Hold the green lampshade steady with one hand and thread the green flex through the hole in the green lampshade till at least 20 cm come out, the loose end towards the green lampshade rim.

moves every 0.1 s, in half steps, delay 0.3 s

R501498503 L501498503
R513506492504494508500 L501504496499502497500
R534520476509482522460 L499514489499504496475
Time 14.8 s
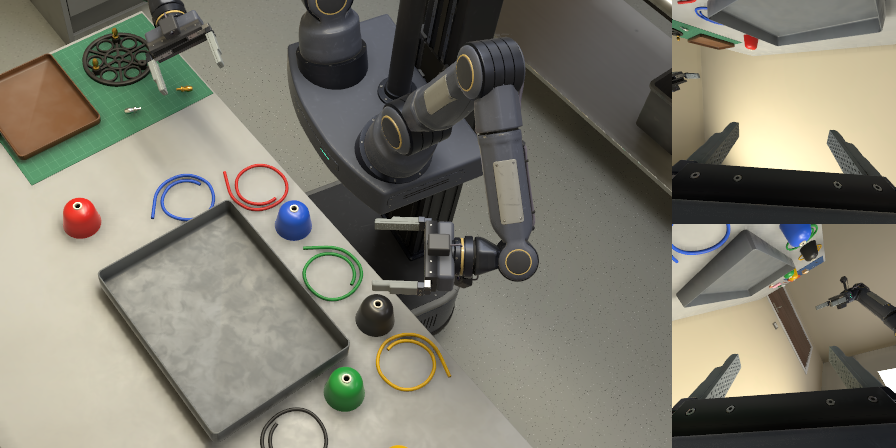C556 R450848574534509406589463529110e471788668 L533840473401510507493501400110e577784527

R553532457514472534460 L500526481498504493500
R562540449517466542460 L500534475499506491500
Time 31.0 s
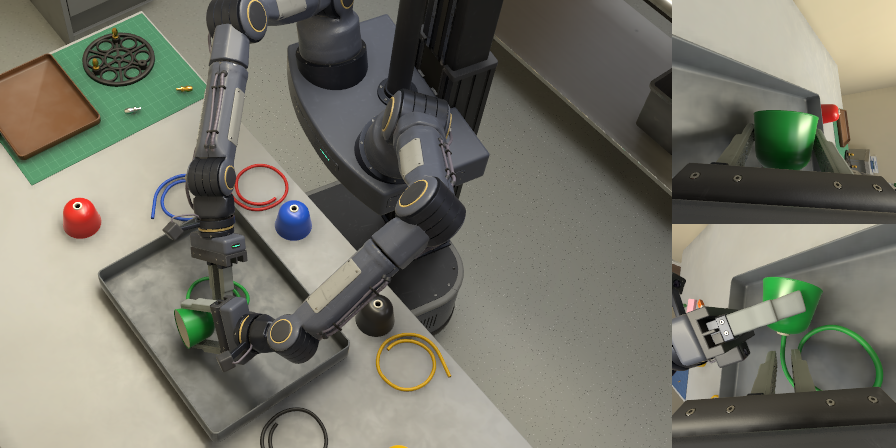C556 R470890476511574434433555550017e472822589 L455892466421549537478421557069e556824485

R523516527514448532500
R521514526515452530500
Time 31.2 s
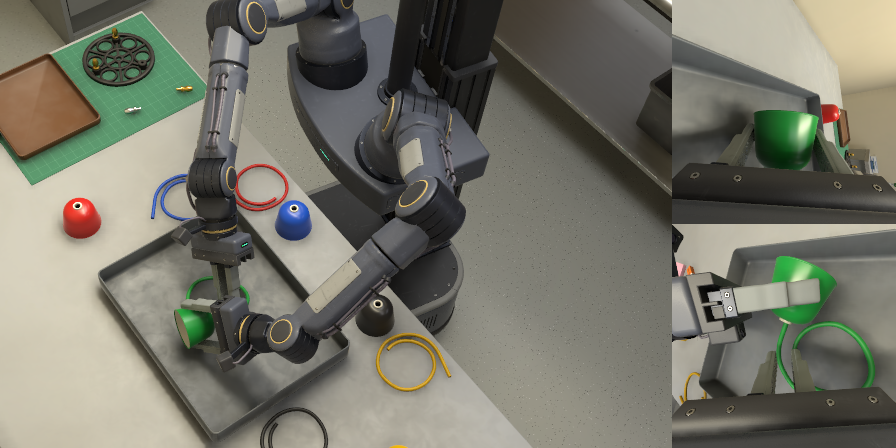C556 R472891478514579441419544539017e472823589 L455892466421549537478421557069e556824485

R521514526516454529500
R518512521513460525500
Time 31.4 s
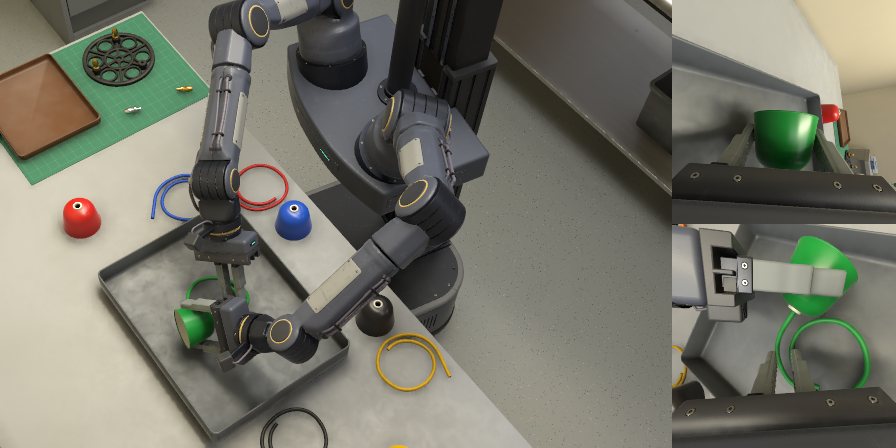C556 R475893481515584448409532525017e474825587 L455892466421549537478421557069e556824485

R513508517509470518500
R507504511505484510500
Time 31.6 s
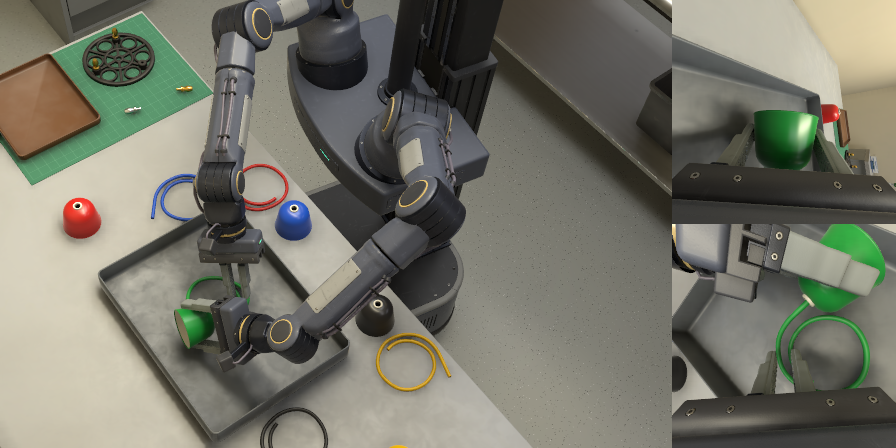C556 R477895483514588455403521510017e475825586 L455892466421549537478421557069e556824485

hold
hold
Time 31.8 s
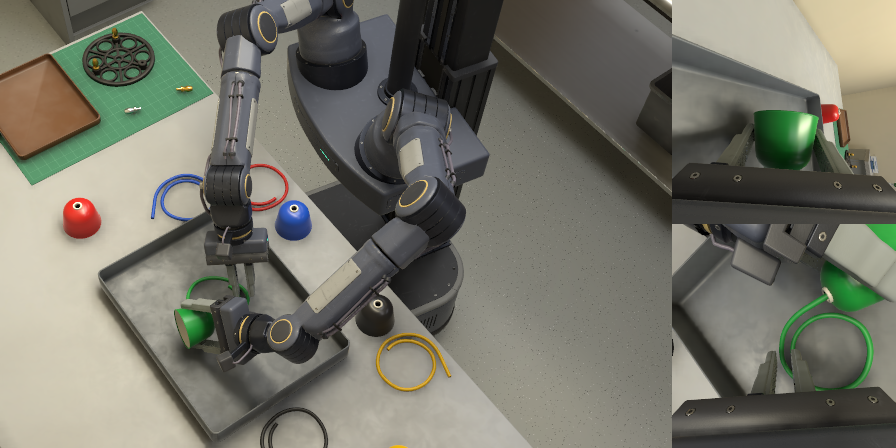C556 R479897485512592462401511496017e477826584 L455892466421549537478421557069e556824485

hold
R501510496499502502500
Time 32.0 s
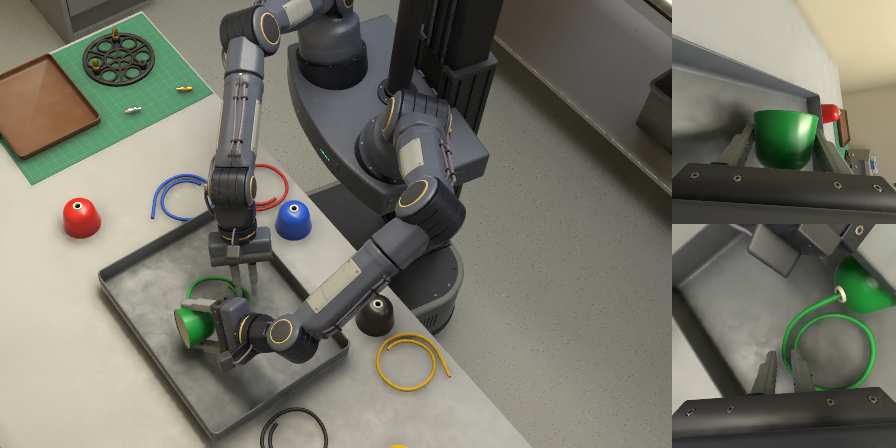C556 R480897486511593464401508489017e478826584 L455892466421549537478421557069e556824485

R503520491499502504500
R503526491499502504500
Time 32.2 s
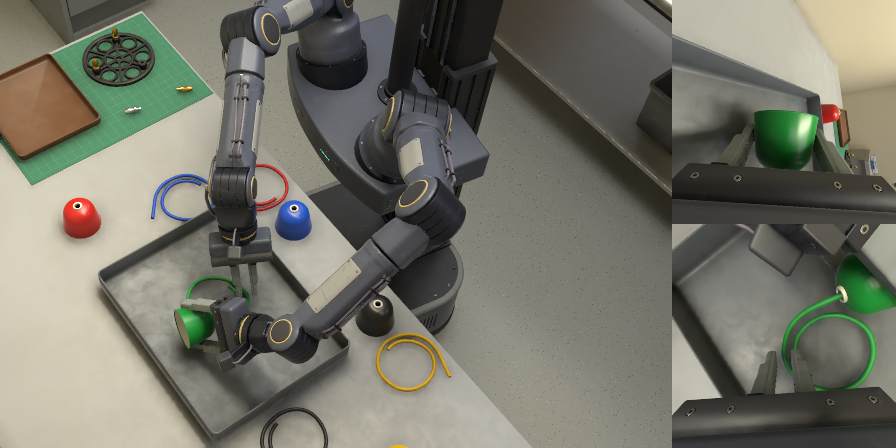C556 R480897486511593465401507489017e478826584 L455892466421549537478421557069e556824485

R502520494
R501510498
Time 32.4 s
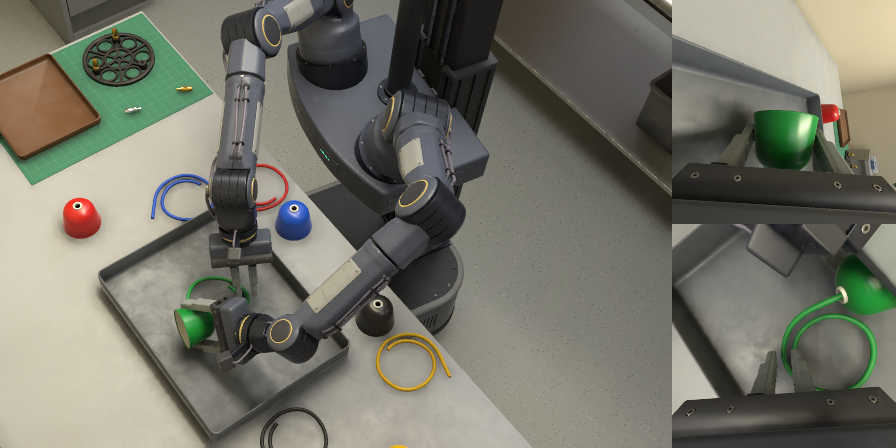C556 R479899485510593465401506490017e479826583 L455892466421549537478421557069e556824485

hold
hold
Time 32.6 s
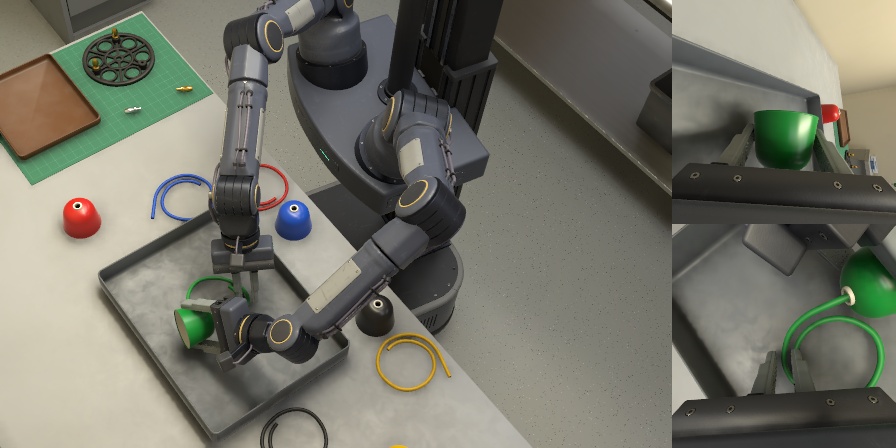C556 R480902484508593464401505490017e480828582 L455892466421549537478421557069e556824485

R501498503500500500483
hold
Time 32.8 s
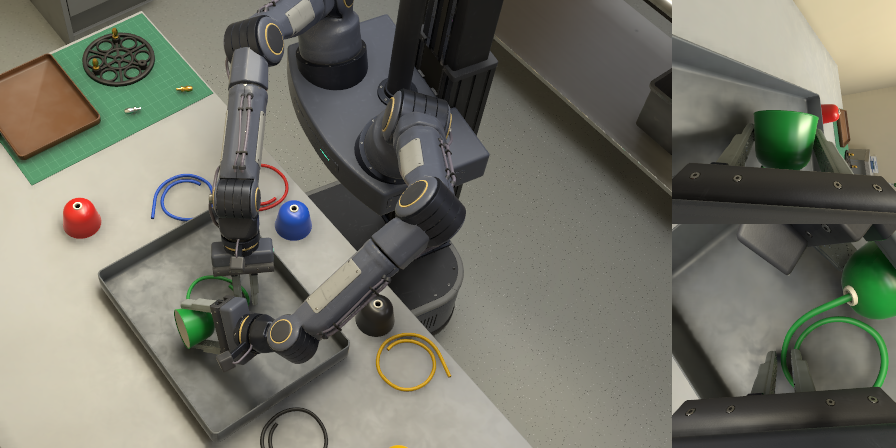C556 R480902484508593464401505490017e480829581 L455892466421549537478421557069e556824485

hold
hold
hold
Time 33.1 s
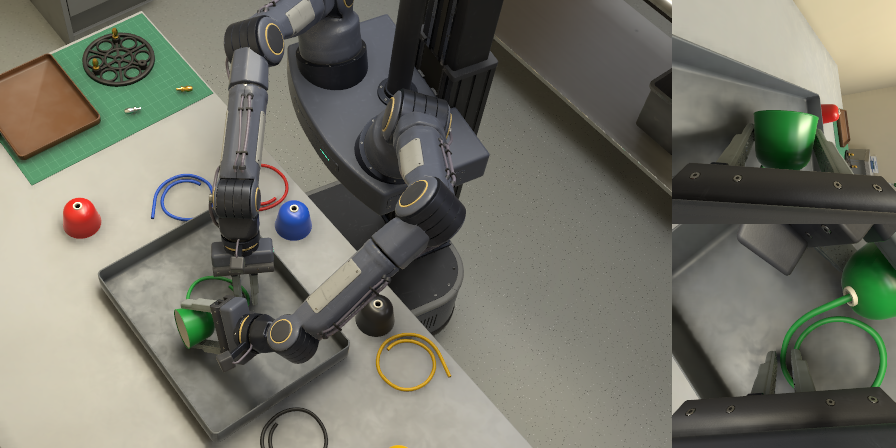C556 R480902484508593464401505490017e480829581 L455892466421549537478421557069e556824485

hold
hold
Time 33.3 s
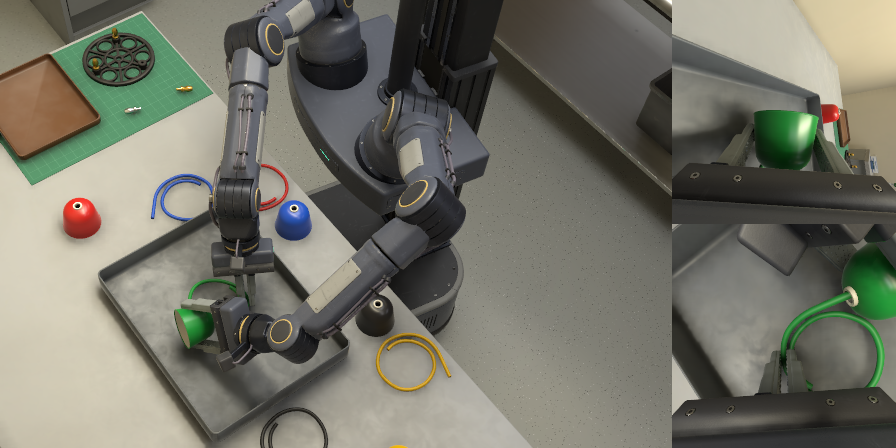C556 R480902484508593464401505490006e480829581 L455892466421549537478421557069e556824485

hold
R495492496498510493500
R487486487495520484500
R481480481491530476500
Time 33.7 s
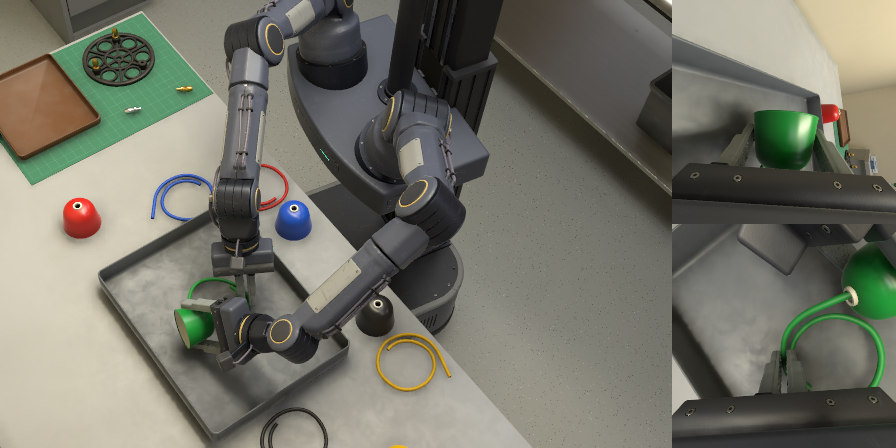C556 R480902484508593464401505490006e480829581 L455892466421549537478421557069e556824485

R479478476488536473500
R476476471486542468500
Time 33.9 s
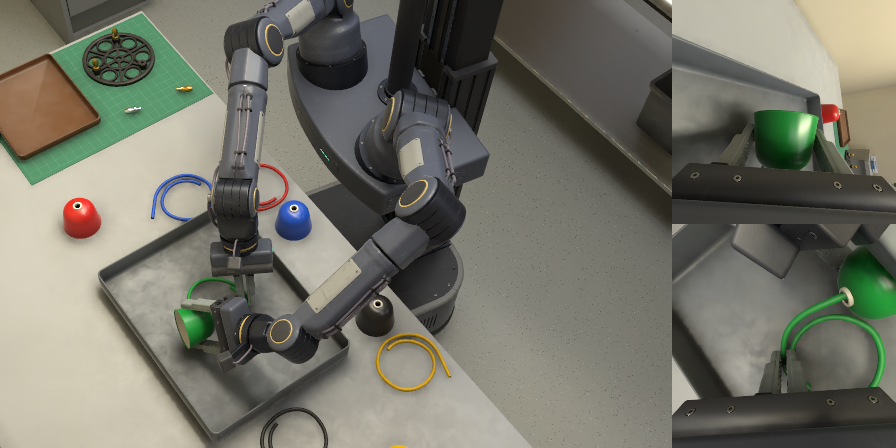C556 R479902483510592463400508495006e480830581 L455892466421549537478421557069e556824485

R475478468484546465500
R475478468483552463500
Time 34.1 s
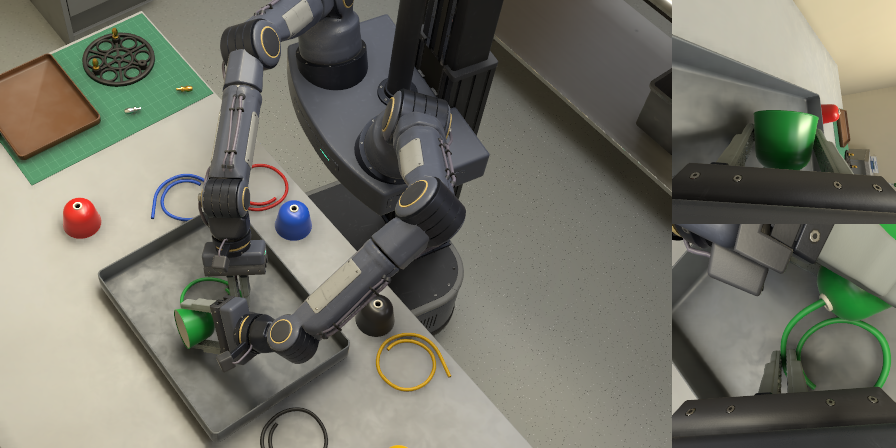C556 R477900480514590459402517506006e479831581 L455892466421549537478421557069e556824485

R474478470482554464500e475508511
R479480476486548468500
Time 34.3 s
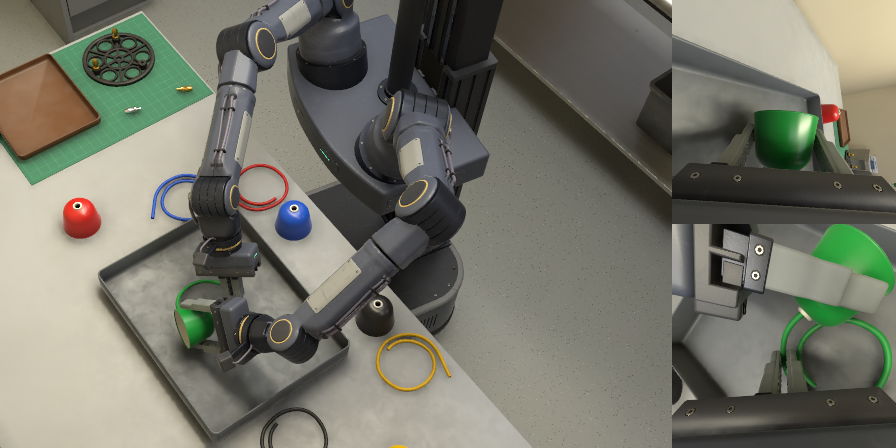C556 R474898477517586452407530520006e477833582 L455892466421549537478421557069e556824485

R480484483489538475510
R490492492494522485500
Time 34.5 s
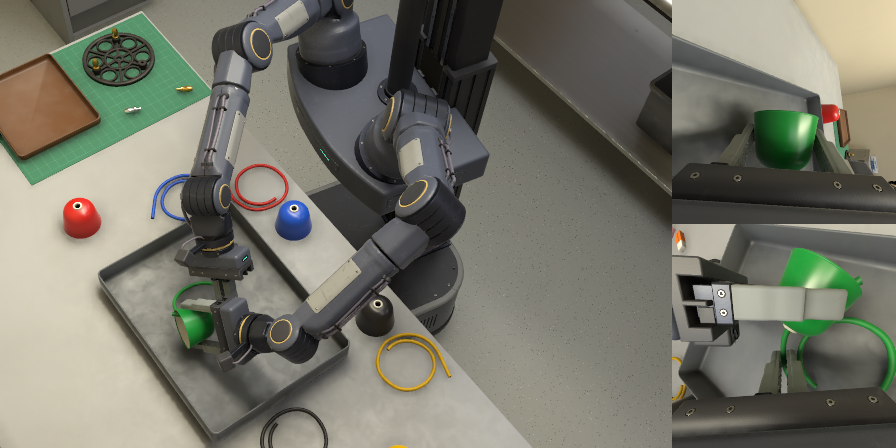C556 R472896473518581444416543534006e475834582 L455892466421549537478421557069e556824485

R496496499
hold
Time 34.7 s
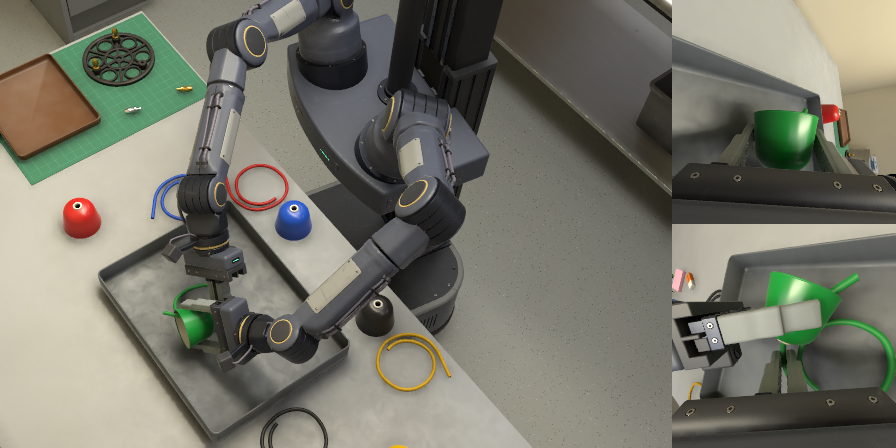C556 R469894471517576437428553545006e472834584 L455892466421549537478421557069e556824485

R500496506
R495484520498500499500
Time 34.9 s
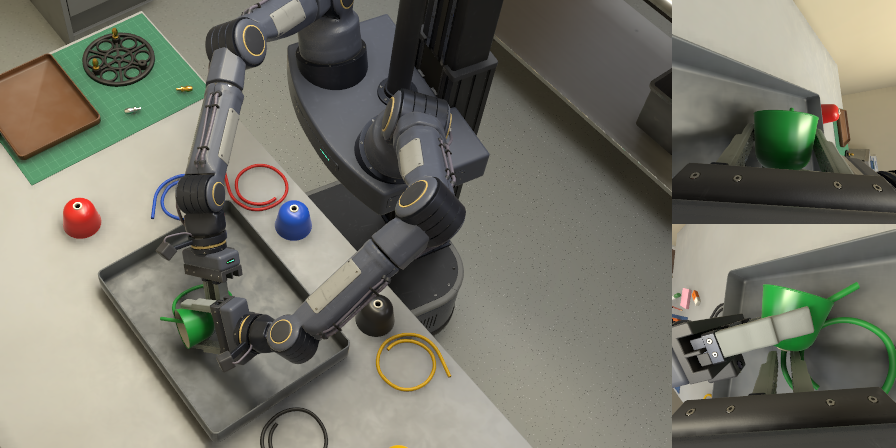C556 R468893470516574435434557549016e472834584 L455892466421549537478421557069e556824485

R480470533497506497500
R448468552494520485500
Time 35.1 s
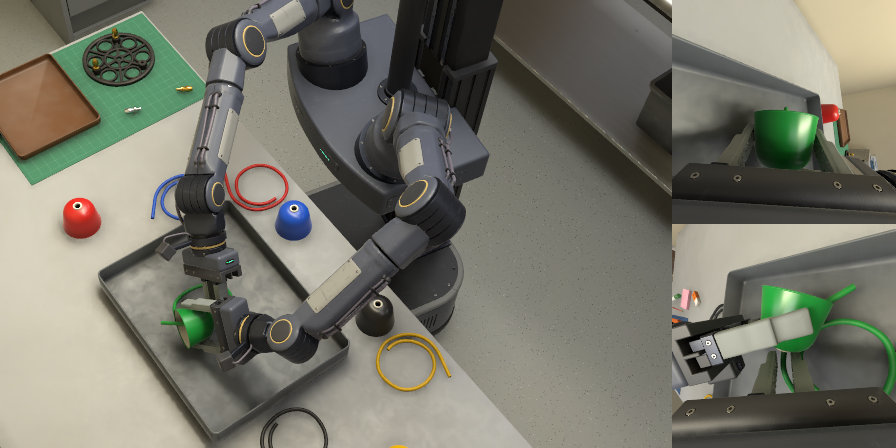C556 R468893470516574435434557549016e472834584 L455892466421549537478421557069e556824485

R421478560492534474500
R404490546488546466500 L501498503
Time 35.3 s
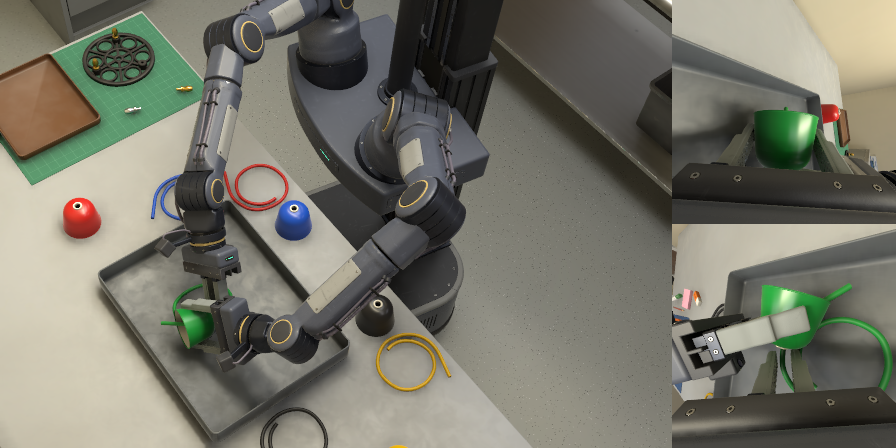C556 R467892472516574435434557549016e471832585 L455892466421549537478421557069e556824485

R409498520487550464510
R420504492488550462500
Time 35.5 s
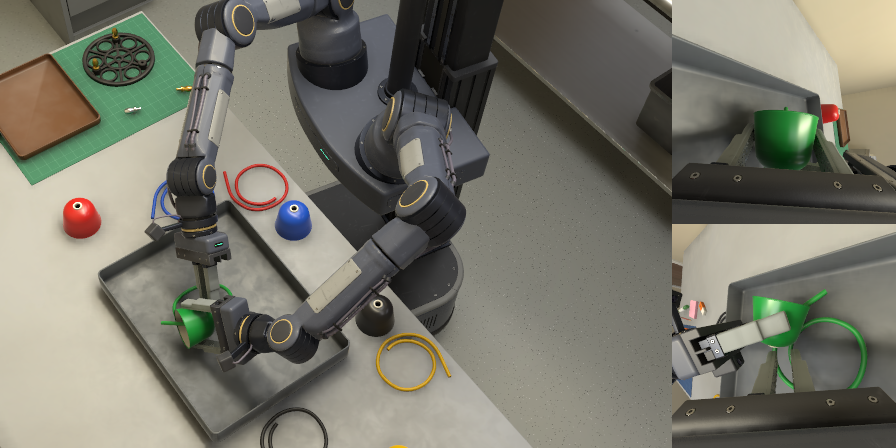C556 R461889477515572432442562553016e466827591 L455892466421549537478421557069e556824485

R436508472489546465500
R469510456490538473500
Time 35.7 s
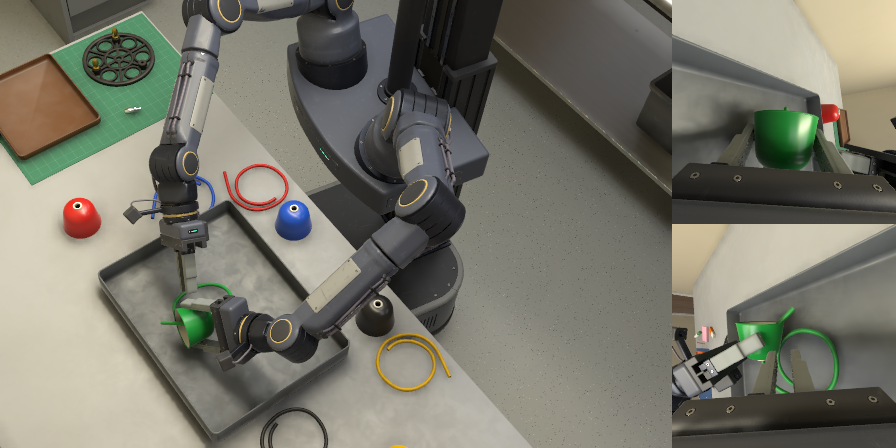C556 R451888481511567426460571558016e460825597 L455892466421549537478421557069e556824485

R500510451493526483500
R512504464496514492500
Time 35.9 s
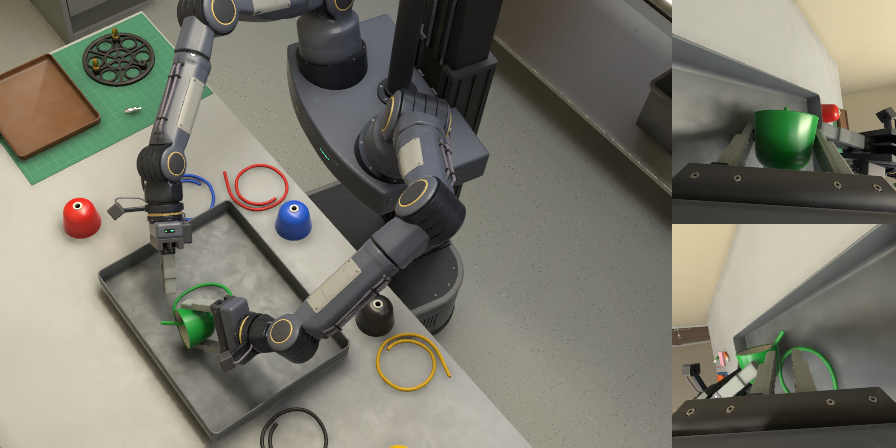C556 R443889479507562422481578560026e458827598 L455892466421549537478421557069e556824485

hold
hold
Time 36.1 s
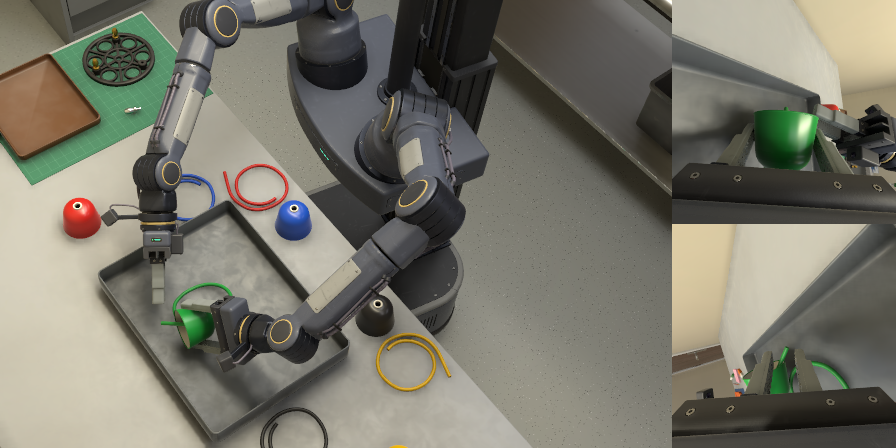C556 R440890474502560420495580559026e459831595 L455892466421549537478421557069e556824485

hold
R503516491
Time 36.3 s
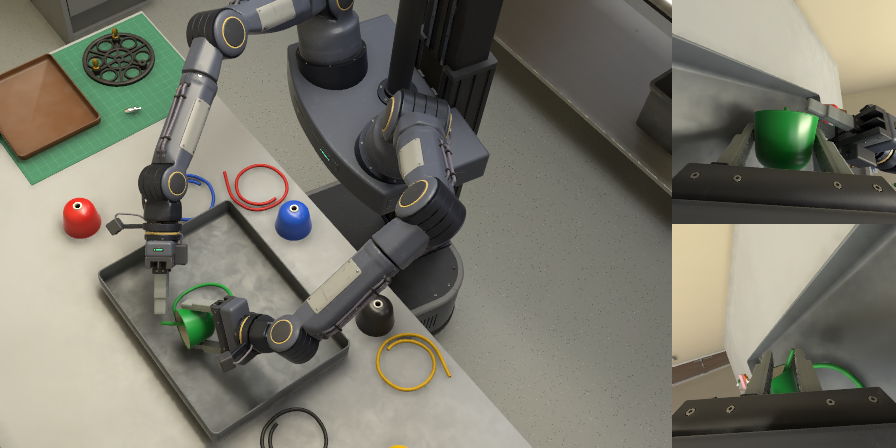C556 R442891471501559419500581559026e462834591 L455892466421549537478421557069e556824485

R505532479
R508538477
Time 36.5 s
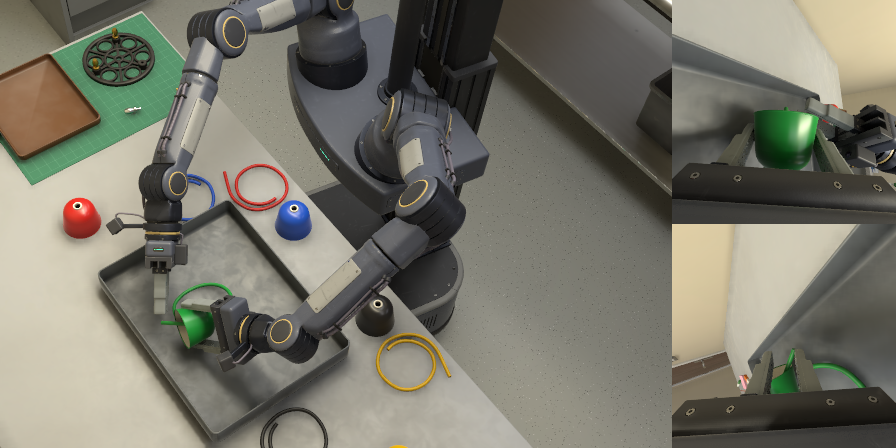C556 R441891471500559419499581559026e463834591 L455892466421549537478421557069e556824485

R506526483
R504512493
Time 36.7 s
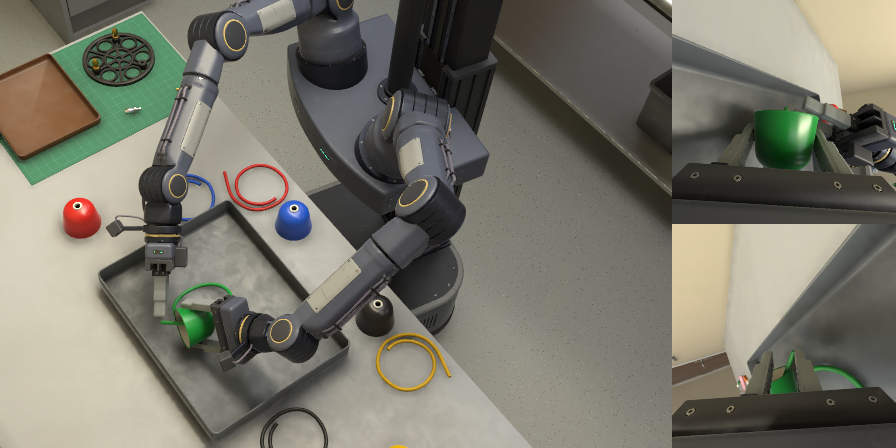C556 R442893469500559419499581559026e463835590 L455892466421549537478421557069e556824485

hold
hold
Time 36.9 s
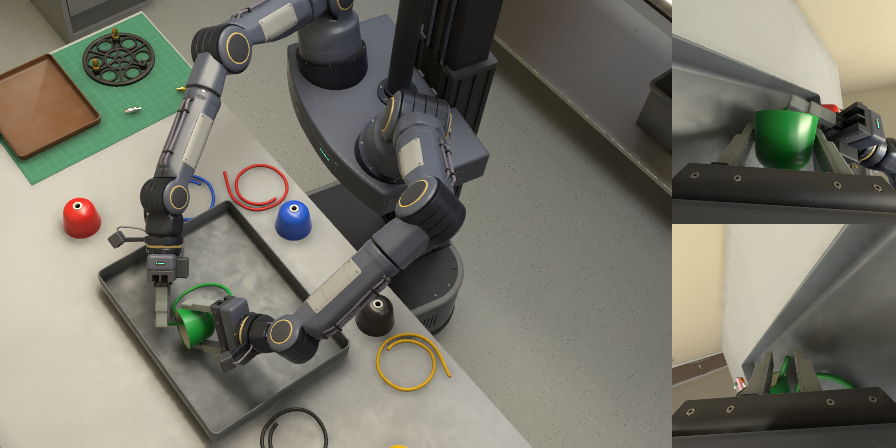C556 R442897467500559419499581559026e464840587 L455892466421549537478421557069e556824485

R501498504498500499474
hold
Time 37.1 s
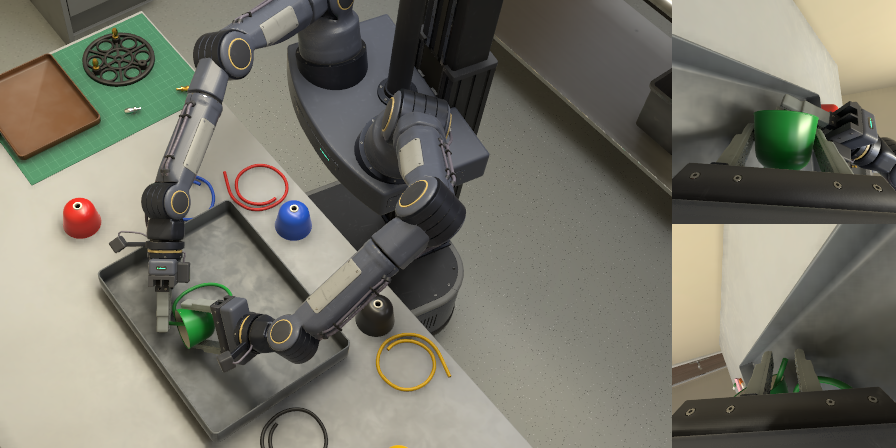C556 R442898466500559419499581559026e465842586 L455892466421549537478421557069e556824485

R501498503500500500500
R501496503
hold
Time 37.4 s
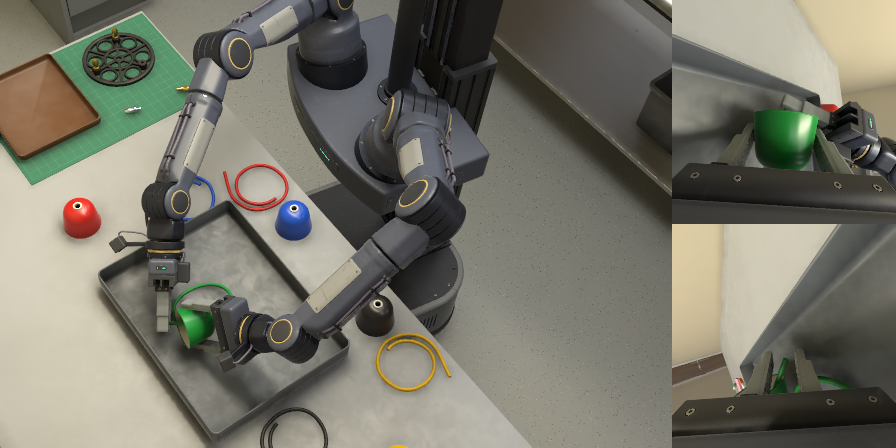C556 R442898466500559419499581559026e465842586 L455892466421549537478421557069e556824485

hold
hold
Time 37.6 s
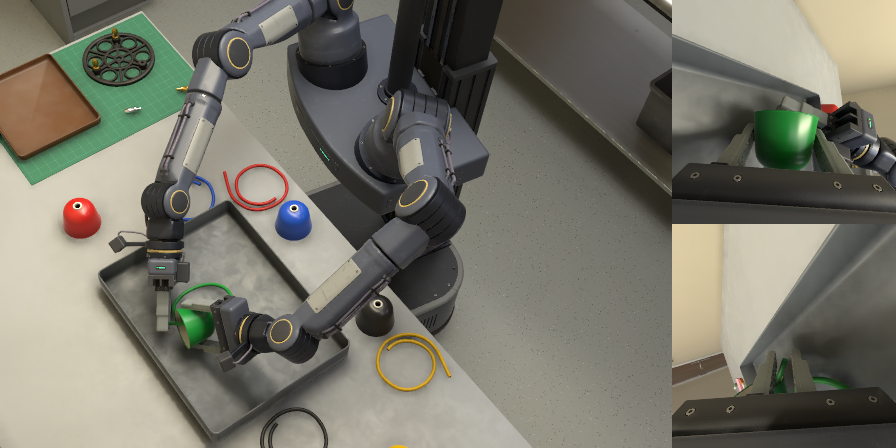C556 R442898466501559419499581559012e465843586 L455892466421549537478421557069e556824485

hold
R488498517504506499500
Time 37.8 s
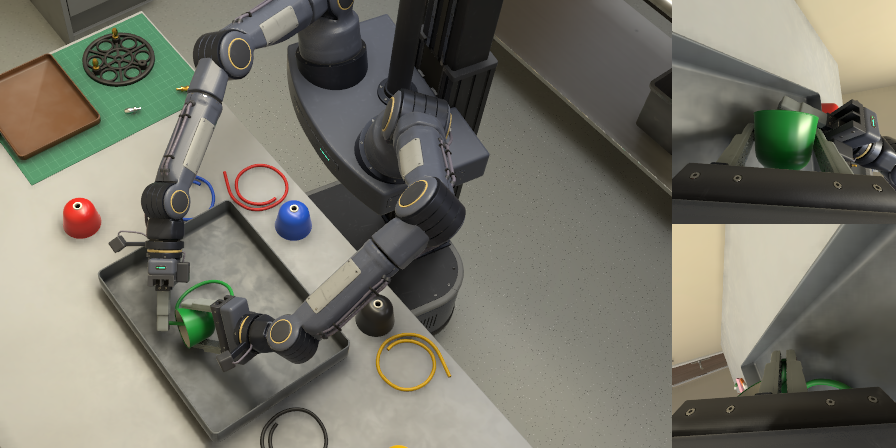C556 R442898466500559419499581559006e465843586 L455892467421549538478421557069e556824485

R473494531508512496500
R453488552513522494500
R442486571518530491500 L503494499497498501500
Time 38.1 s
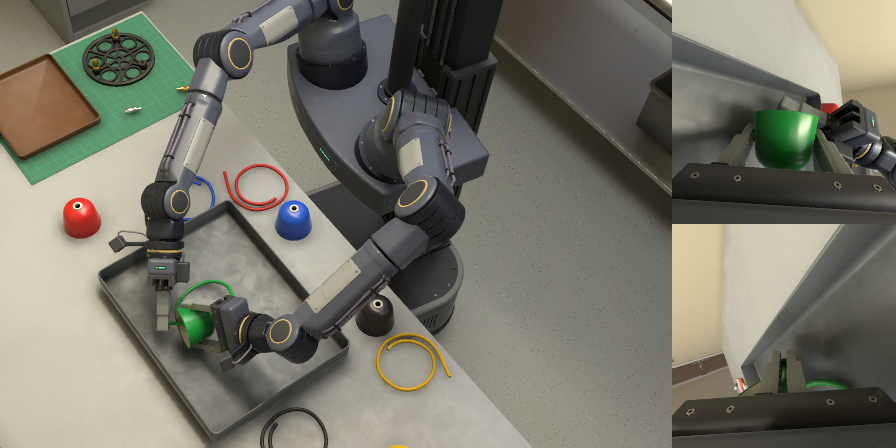C556 R442898466500559419500581559006e465843586 L455892467421549538478421557069e556824485

R443476586522534491500 L503496499
R450470597522536491500
